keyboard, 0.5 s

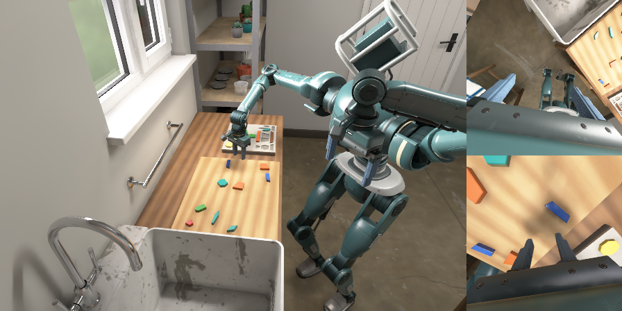R 9 815 1145, 1 100 1, -71 0 71, 44. L 271 436 551, 0 100 0, -44 0 90, 110. Base. Camera 887, -2 58 81, 100 3 0

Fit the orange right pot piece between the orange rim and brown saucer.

R> a3 s114 q20
